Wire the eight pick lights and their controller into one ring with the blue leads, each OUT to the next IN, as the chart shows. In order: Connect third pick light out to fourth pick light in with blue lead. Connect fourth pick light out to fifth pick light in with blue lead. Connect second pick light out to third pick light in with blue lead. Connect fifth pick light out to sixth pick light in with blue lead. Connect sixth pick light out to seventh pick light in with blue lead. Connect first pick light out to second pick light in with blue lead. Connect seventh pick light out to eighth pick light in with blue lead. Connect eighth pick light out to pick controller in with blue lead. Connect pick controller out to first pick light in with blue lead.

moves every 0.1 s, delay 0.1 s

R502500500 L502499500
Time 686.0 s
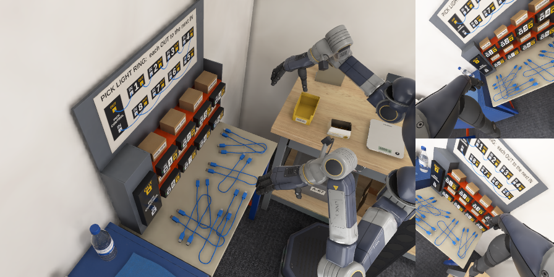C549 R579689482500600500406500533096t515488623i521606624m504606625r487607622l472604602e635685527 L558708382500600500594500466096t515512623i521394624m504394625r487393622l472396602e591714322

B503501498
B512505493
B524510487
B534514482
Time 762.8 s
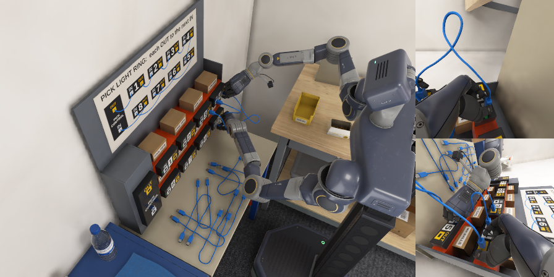C549 R527751543439572532453499412023t515520624i515572626m507545567r490542560l478540554e643693545 L521791527437569536449498414003t516466624i516441626m507455563r490457555l478458550e551753411

Rr500499505l501499504 L491498501t501476491i504525489
Rm499500503r500500502l501499504 L490499501499501501500t501473489i503529487
R500500499r500500502 L490500500t500470487i501531484
L489500499t501467484i504534481
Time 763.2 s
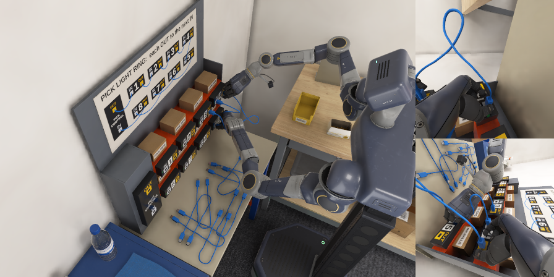C549 R527751543438572532453499412022t515521625i515572625m506543573r490540565l479539559e643693545 L519791528438569536446495416002t519465624i518441626m507455563r490457555l477458551e549749413

L490498500t501466483i505536480
L490497502
L490498500
L491499497
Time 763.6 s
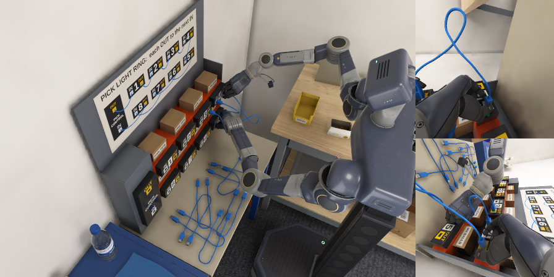C549 R527751543439572532453499412021t515521625i515572625m506543574r490540566l479539559e643693545 L518791529438570536445495416002t520465624i516441626m507455563r490457555l477458551e549748414

L495499497502498500500
L500500498504495499500
L503500498505494497500
L505500497506494497500
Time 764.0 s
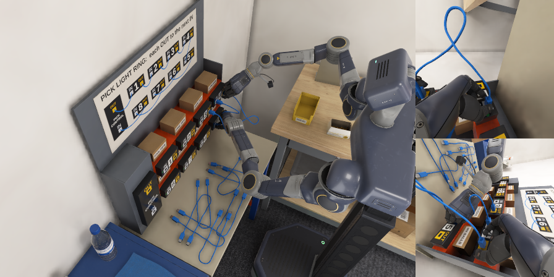C549 R527751543439572532453499412021t515521625i515572625m506543574r490540566l479539559e643693545 L518791528437569536449499414002t518465624i516441626m507455563r490457555l477458551e549750413

L505499497504496498500t502469486i506533483
L504499497t502473489i505529487l501500499
Lt503470487i506532484
Lt504467484i507535481l501500500
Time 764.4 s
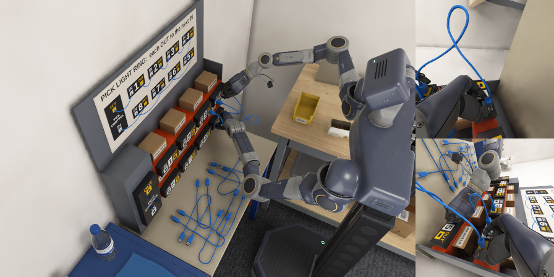C549 R527752543439572532453499412021t515521625i515572625m506543574r490540566l479539559e643693545 L519791528438569537453504412002t515465624i516441626m507455563r490457555l478458551e551753411

Lt504465483i507537480
hold
L504499498500500500500
hold
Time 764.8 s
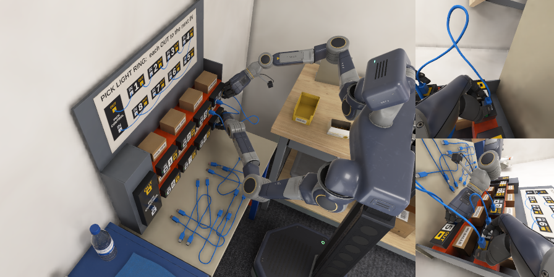C549 R527751543439572532453499412021t515521625i515572625m506543574r490540566l479539559e643693545 L519791528438569536453504412002t515465624i516441626m507455563r490456555l478458551e551753411

hold
Lt504466484i507536481
Lt503476490i504526488m500500502r500501502l500501501
Lt501497498i501504497m500501504r500502506l501502505
Lt500512500i499489499m500503508r500502506l501503506
Lt500514500i498486499m499501509r500502508l501502506
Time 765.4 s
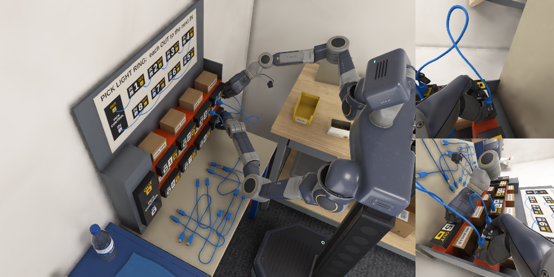C549 R527751543439572532453499412021t515521625i515572625m506543574r490540566l479539559e643693545 L519791528437569536453504412003t515466624i517440626m507455565r490458558l478459552e551753411

Lt501514500i498485500l500501504
R501499498 L501499498t500506500i499494500r500501503l500500502
Lt500501500m500500502r500500501l500500501
Li500502500m500500501r500500501
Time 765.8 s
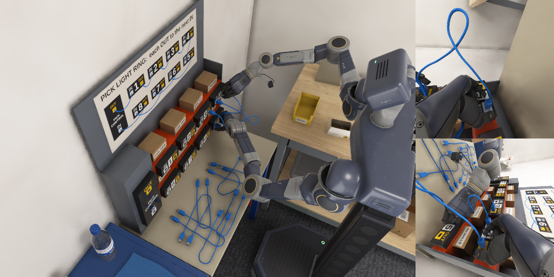C549 R527751543439572532453499412021t515521625i515572625m506543574r490540566l479539559e643693545 L520791528438569536453504412024t515480624i515426625m506457573r490460565l478461559e551753411

hold
hold
hold
L502498498
L508492495
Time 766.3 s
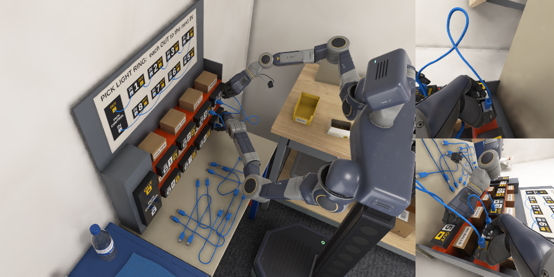C549 R527751543439572532453499412021t515521625i515572625m506543574r490540566l479539559e643693545 L520791528438569536453504412022t515479624i515427625m506457574r490460566l478461559e551753411

L514487491
L522485486
L530485482
L538487479
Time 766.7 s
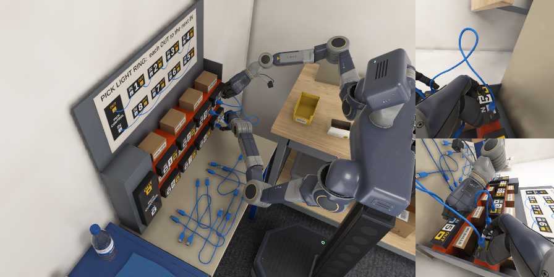C549 R527751543439572532453499412021t515521625i515572625m506543574r490540566l479539559e643693545 L527786524438569537453504412022t515479624i515427625m506457574r490460566l478461559e552756407

L542489476
L544490475
L544490476
L544491476e516513489
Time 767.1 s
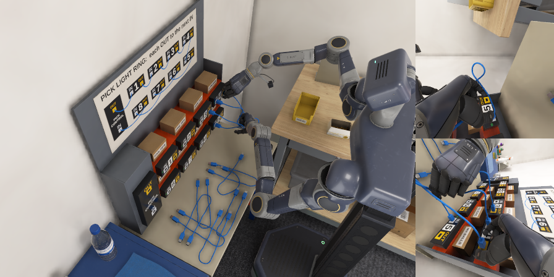C549 R527751543439572532453499412021t515521625i515572625m506543574r490540566l479539559e643693545 L545781514438569537453504412022t515479624i515427625m506457574r490460566l478461559e559765399

L543492477
L534493482
L524495487
L512498493
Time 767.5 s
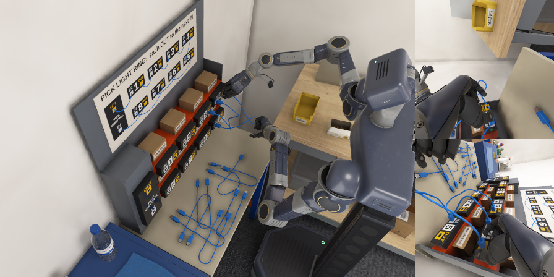C549 R527751543439572532453499412021t515521625i515572625m506543574r490540566l479539559e643693545 L561778506438569537453504412022t515479624i515427625m506457574r490460566l478461559e566770394

L504500497
hold
hold
hold
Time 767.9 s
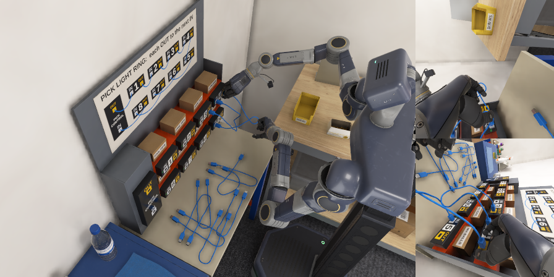C549 R527751543439572532453499412021t515521625i515572625m506543574r490540566l479539559e643693545 L563778505438569537453504412022t515479624i515427625m506457574r490460566l478461559e567771394

hold
L500499499
hold
hold
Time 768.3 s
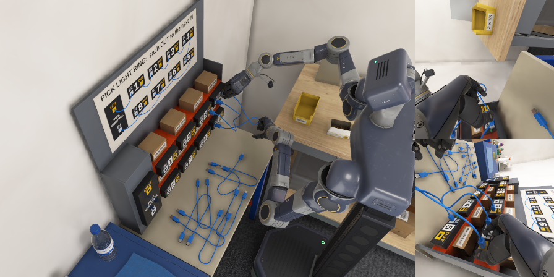C549 R527751543439572532453499412021t515521625i515572625m506543574r490540566l479539559e643693545 L563778505438569536453504412022t515479624i515427625m506457574r490460566l478461559e567771394

hold
hold
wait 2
R507492495 L492500490t500496500i500504500
R515485490e516492499 L482500479
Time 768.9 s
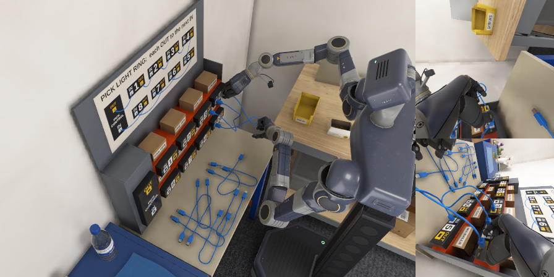C549 R527751542439572532453499412021t515521625i515572625m506543574r490540566l479539559e643693545 L563778504438569537452504412022t515479624i515427625m506457574r490460566l478461559e567771394

R525482485e527495499 L474500468499500500500t500499500i500502500
R532484480e533500499 L468500461t501493499i501508499m500500499r500500499
R537490474e536500497 L465501458499501500500t500499500i500502500m500499500r500500499
R538497468500499500500e535500495 L464501458499501500500t501492499i501508499m500500499
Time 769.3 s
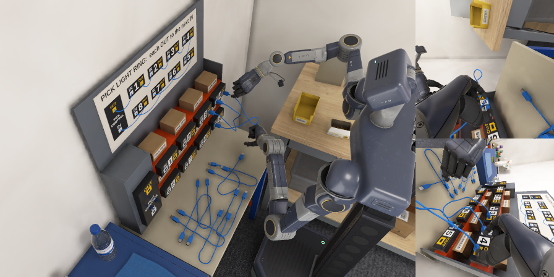C549 R539744536438572533453499412021t515521625i515572625m506543574r490540566l479539559e654690544 L550778490438569536452503412014t515474624i516433625m506457574r490460566l478461559e571775383

R531506461500493500500e524505496 L463501458498501500500t499502500i499498500m500500501r500500501
R522514457500487501500e514515500 L462501458t499502501r500500501
R515521455500485501500e503519502 L462502458498501500500t499504501i499496501
R511524455501486500500e497520504 L463504459
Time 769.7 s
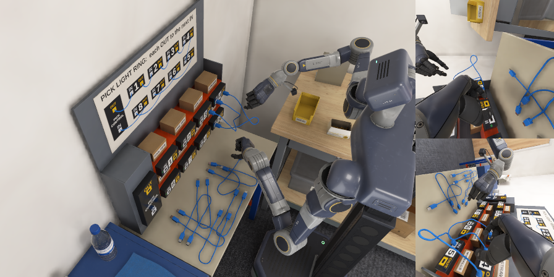C549 R551748519434571525464499407021t515521625i515572625m506543574r490540566l479539559e666693543 L534779472438570536451502413014t515474624i515433625m506457574r490460566l478461559e579777372

R508529457501488500500e490519504 L465515466e506501490
R505534461500491500500 L469528476499500500500e505501493
R502541466 L478542492
R500543471 L485548507
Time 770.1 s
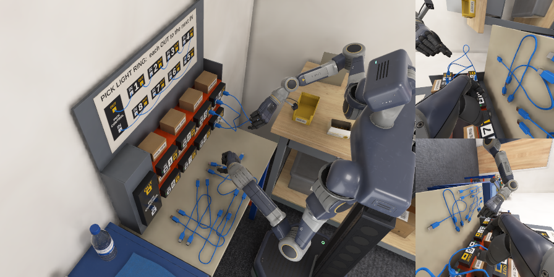C549 R554762501431571515479500402021t515521625i515572625m506543574r490540566l479539559e662701544 L519788460439570536450501413016t515475625i515432626m506457574r490460566l478461559e582778368

R499545474 L487546520
R497546475 L485538527
R496547476 L486525527
R495546478 L489513522
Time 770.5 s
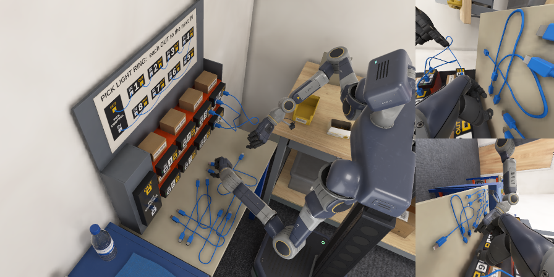C549 R552783490431571515479500402021t515521625i515572625m506543574r490540566l479539559e649706546 L512807469439571535450500413016t515475625i515432626m506457574r490460566l478461559e577776369

R488543483 L494503513
R478538491 L499499504
R467525504
R458512516e498546486
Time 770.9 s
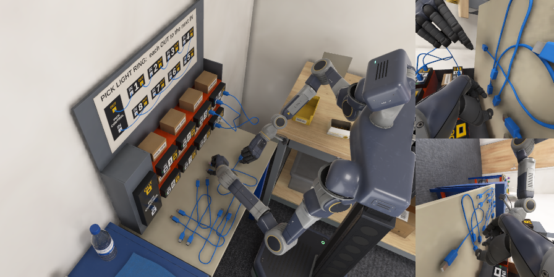C549 R544801484431571515479500402021t515521625i515572625m506543574r490540566l479539559e636720544 L510809474439571535450500413016t515475625i515432626m506457574r490460566l478461559e570774372

R455506523e494540484
R457504523
R466503518
R477502512
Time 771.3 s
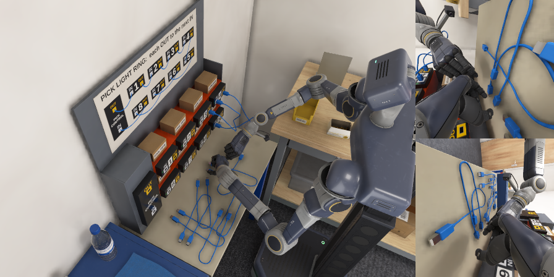C549 R525804494431571514479500402021t515521625i515572625m506543574r490540566l479539559e632736537 L510809474438571535450500413016t515475625i515432626m506457574r490460566l478461559e570774372

R489500506
hold
hold
R501499499
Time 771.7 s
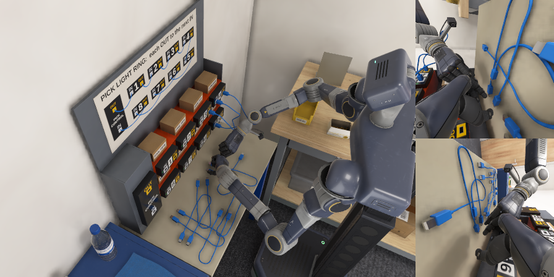C549 R521805496431571514479500402021t515521625i515572625m506543574r490540566l479539559e629739535 L510809474438570535450500413016t515475625i515432626m506457574r490460566l478461559e571774372

hold
hold
R500499500
R500499500
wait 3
L502507499t500498500i500502500
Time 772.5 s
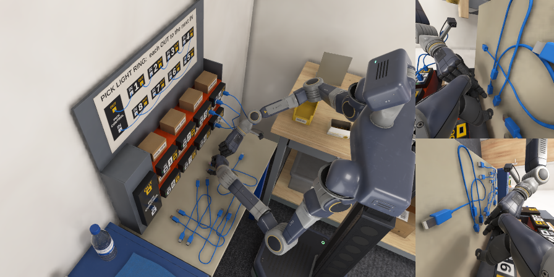C549 R521805497431571515479500402021t515521625i515572625m506543574r490540566l479539559e629739535 L510809474438570535450500413016t515475625i515432626m506457574r490460566l478461559e570774372

L502514499
L502516500
L501513500
L501508499
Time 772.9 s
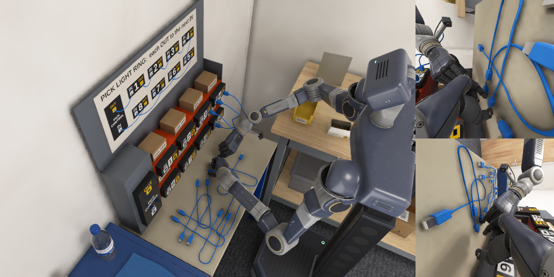C549 R521805497431571515479500402021t515521625i515572625m506543574r490540566l479539559e629739535 L510813474438570535450500413013t515473625i515433626m506457574r490460566l478461559e571774372

hold
hold
Rt500504500i500496500 Lt501496500i501505500
Rt500508499i500493499r500500499 Lt501495500i501506500
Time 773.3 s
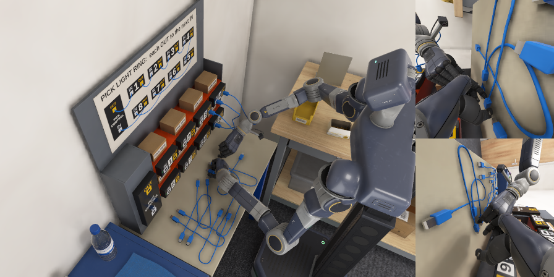C549 R521805497431571515479500402021t515521625i515572625m506543574r490540566l479539559e629739535 L510815474438570535450500413013t514473624i515433626m506457574r490460566l478461559e572774372

Rt500503500i500497500r499500500 Lt501495500i501507500
Rt500509498i500492498r500500499 Lt501495500i501508499
Rt500499500i500501500r500500501 Lt500495500i501508499
Lt500495500i501508500
